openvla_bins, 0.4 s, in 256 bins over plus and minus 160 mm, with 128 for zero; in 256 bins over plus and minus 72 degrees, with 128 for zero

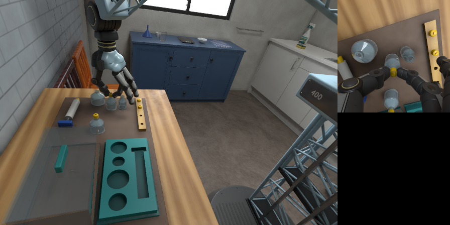R -235 -81 714, -12 80 59, 98 17 -4, 9, tips 0 -18 174, 30 95 176, 0 14 177, -30 95 176. Camera 486, 14 -80 -59

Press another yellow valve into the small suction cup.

127 132 131 128 128 128 0 128 116 136 128 128 128 128 146 145 128 128 128
